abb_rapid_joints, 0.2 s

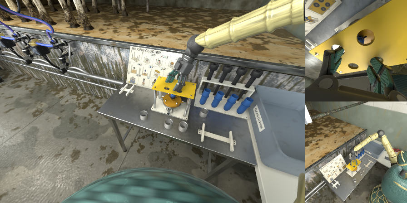R joints 137 25 35 104 -20 -55 89, 687 -59 204, -21 36 -91, -87 -50 0, 75. Torso joints 552. Camera 131 7 622, 70 7 -71, 10 -100 0
MoveAbsJ [136.6,25.1,35.1,103.5,-19.8,-55.1,88.8], vmax, fine, tool0;
g_MoveTo 75.3;
Set_torso [552.0];

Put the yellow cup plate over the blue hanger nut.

MoveAbsJ [136.2,25.0,34.8,103.7,-19.9,-54.5,88.6], vmax, fine, tool0;
g_MoveTo 60.4;
